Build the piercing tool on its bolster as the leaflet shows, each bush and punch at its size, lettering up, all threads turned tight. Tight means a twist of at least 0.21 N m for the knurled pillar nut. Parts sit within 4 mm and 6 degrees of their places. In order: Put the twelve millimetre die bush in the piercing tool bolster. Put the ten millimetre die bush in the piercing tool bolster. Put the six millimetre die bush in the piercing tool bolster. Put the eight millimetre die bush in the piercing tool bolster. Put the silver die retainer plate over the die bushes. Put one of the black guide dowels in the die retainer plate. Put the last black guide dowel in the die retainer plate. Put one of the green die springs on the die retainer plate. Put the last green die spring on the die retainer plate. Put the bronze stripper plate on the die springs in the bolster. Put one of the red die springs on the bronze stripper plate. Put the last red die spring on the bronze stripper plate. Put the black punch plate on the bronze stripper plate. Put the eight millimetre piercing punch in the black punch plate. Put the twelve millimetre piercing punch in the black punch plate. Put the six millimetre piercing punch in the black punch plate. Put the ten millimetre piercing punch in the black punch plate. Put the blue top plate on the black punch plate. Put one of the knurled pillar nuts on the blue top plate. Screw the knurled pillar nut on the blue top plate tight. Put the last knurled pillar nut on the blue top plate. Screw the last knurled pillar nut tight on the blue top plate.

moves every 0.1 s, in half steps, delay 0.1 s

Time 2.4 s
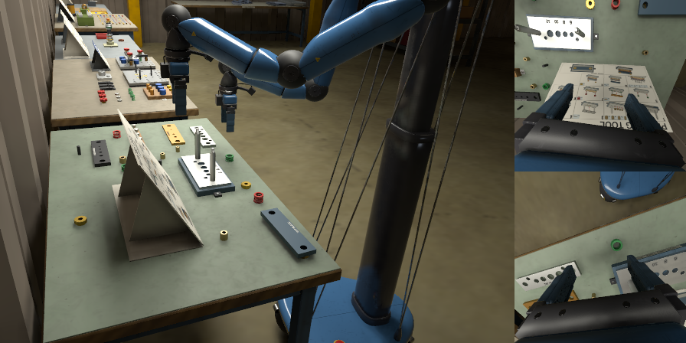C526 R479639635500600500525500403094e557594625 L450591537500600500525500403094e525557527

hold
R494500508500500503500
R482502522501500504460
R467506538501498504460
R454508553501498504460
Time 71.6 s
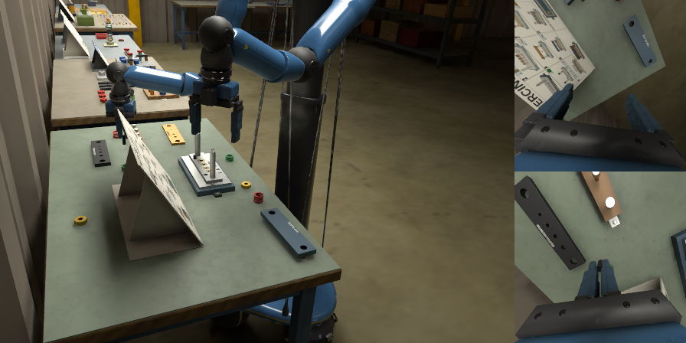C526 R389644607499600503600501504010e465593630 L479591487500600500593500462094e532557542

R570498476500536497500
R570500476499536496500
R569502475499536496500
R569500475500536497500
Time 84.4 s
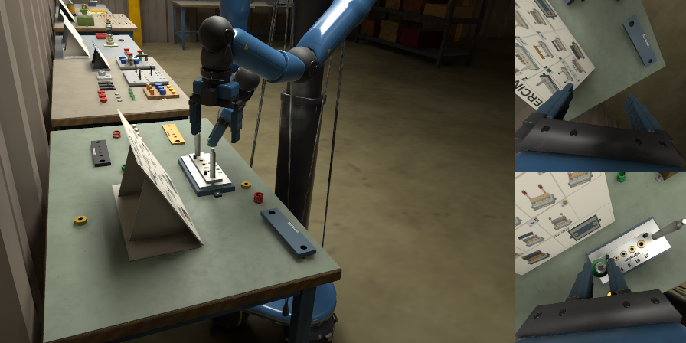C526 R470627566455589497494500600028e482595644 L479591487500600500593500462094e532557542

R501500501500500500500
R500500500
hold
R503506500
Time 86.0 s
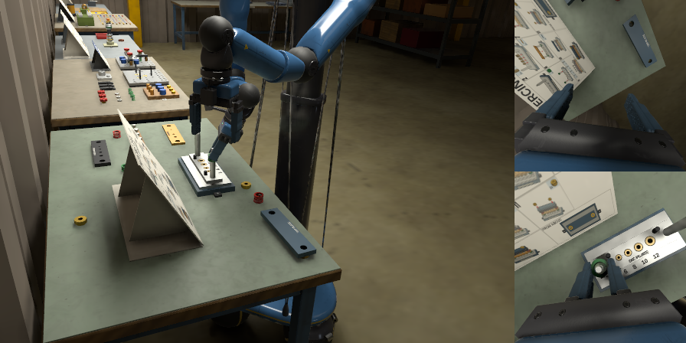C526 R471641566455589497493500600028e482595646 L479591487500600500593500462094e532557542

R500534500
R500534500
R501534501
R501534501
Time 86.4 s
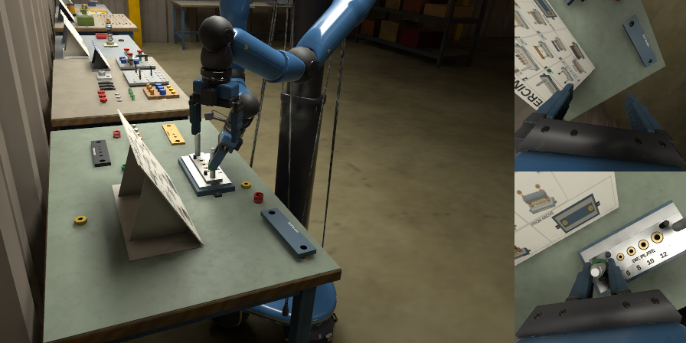C526 R471649566455589497493500600028e481595647 L479591487500600500593500462094e532557542

R500532500
R500522500
R501512499
R500508500
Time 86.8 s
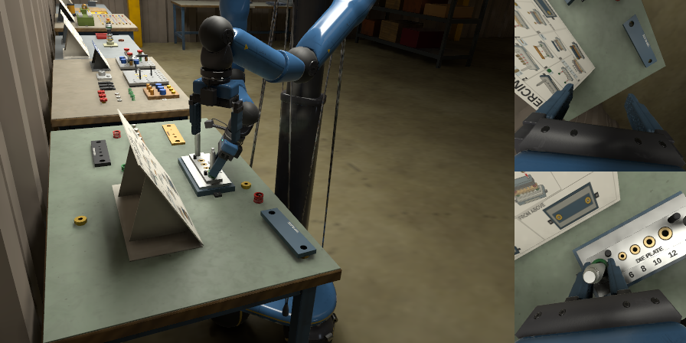C526 R471655566455589497493500600028e481595647 L479591487500600500593500462094e532557542

R500506500
hold
hold
R501502501501500499511
hold
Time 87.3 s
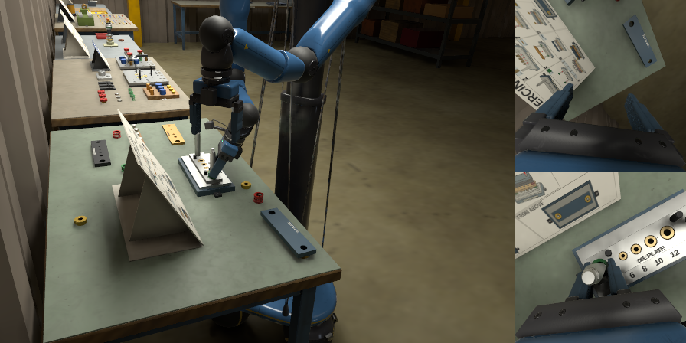C526 R471656566454589496493500600028e482595646 L479591487500600500593500462094e532557542

hold
hold
hold
R500500500
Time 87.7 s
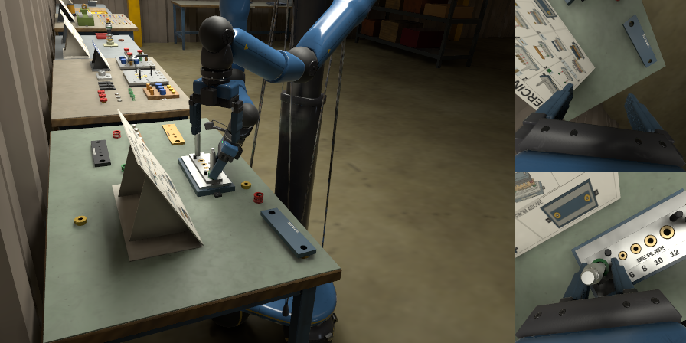C526 R471656566455589497493500600039e482595646 L480591487500600500593500462094e532557542

R500490500
R500472500
R492464500
R475470499
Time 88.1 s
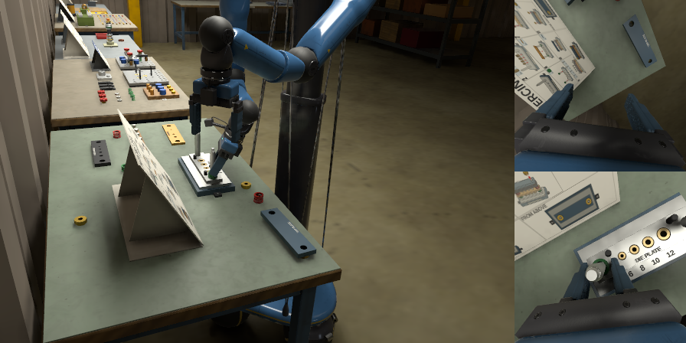C526 R471652566455589497493500600039e482595647 L479591487500600500593500462094e532557542

R453470497
R432460497
R417450498
R411446501
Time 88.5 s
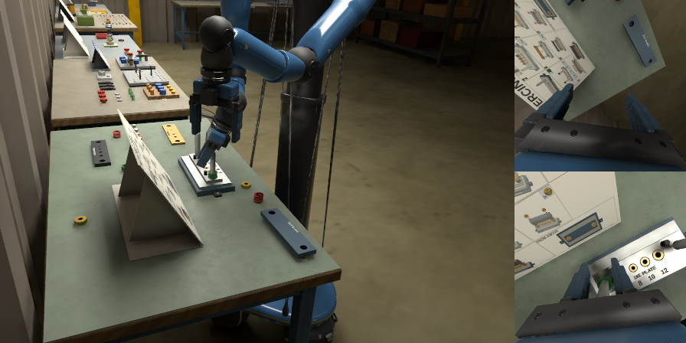C526 R459644566455589497493500600039e483595647 L480591487500600500593500462094e532557542

R411444503500500503514
R412442508
R417440516
R420440528501500501500
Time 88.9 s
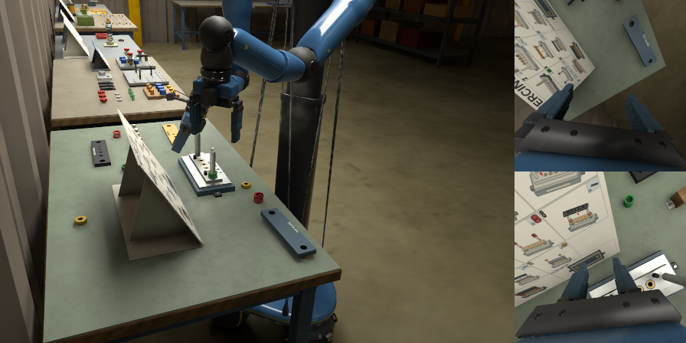C526 R439632567455589497493500600052e486595645 L479591487500600500593500462094e532557542

R430452540501496499500
R447468546503494497500
R461490555503492500500
R466514564498488504500
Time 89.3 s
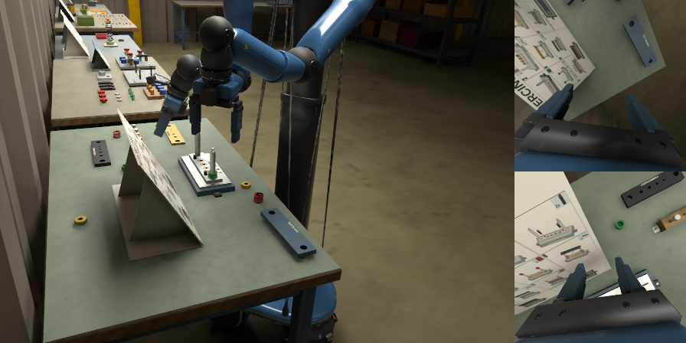C526 R425623576457590496489499599053e487595644 L479591487500600500593500462094e532557542

R462536565497490506500
R454556559
R446570547
R436574534
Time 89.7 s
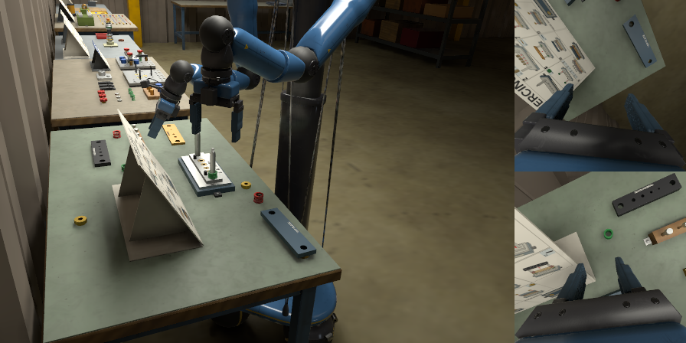C526 R416633589455589493484500599053e496594650 L480591488500600500593500462094e532557542

R430572521
R430566510
R436558504
R445548499
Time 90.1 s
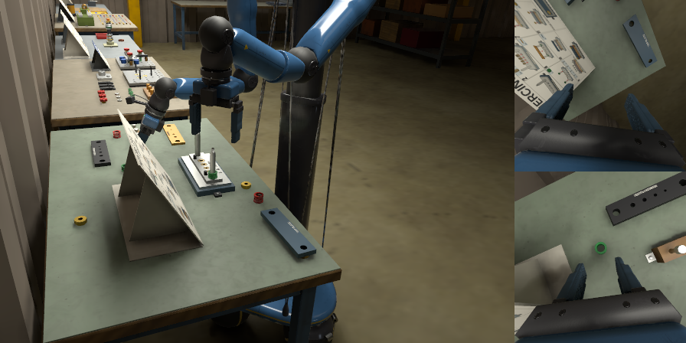C526 R401648593455589493484500599053e494595644 L479591487500600500593500462094e532557542

R455536495
R466526493
R479516495
hold
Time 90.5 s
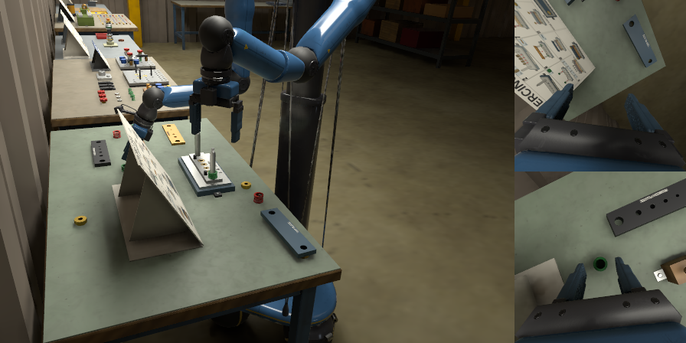C526 R392656593455589493484500599053e487596639 L479591487500600500593500462094e532557542

hold
R501500501
hold
R500510500500500500491
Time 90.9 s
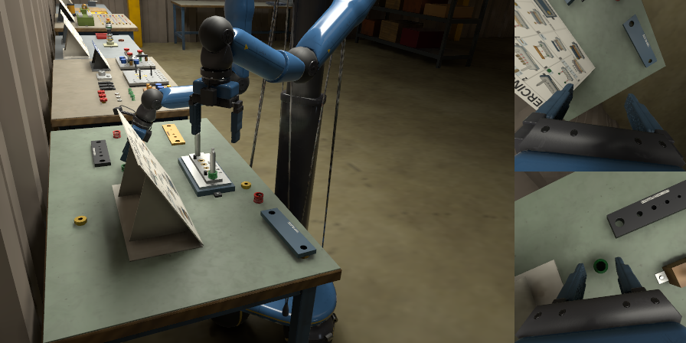C526 R391656593455589493484500599053e486596638 L479591487500600500593500462094e532557542

R497530497
R496538496
R499536499
R500526500
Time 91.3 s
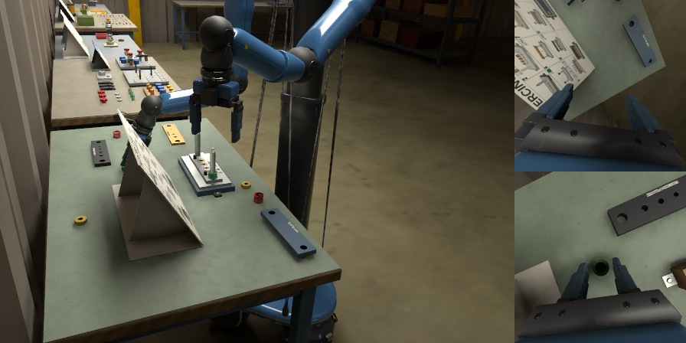C526 R391663592455589493484500599044e485596637 L479591487500600500593500462094e532557542

R500518500
R500510500
hold
R501500501
